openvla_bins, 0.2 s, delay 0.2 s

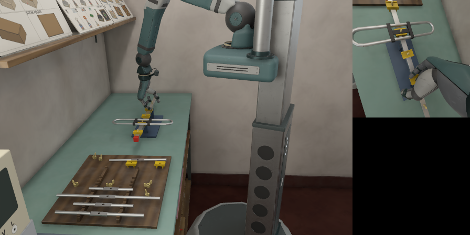R -113 -67 1495, 57 62 54, -71 70 -7, 22, tips 15 21 124, 15 73 126, 7 43 74. Base. Camera 623, -3 -92 -39

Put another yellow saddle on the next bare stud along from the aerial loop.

127 122 125 128 128 128 59 128 128 128 128 128 128 128 128 128 128 128 128
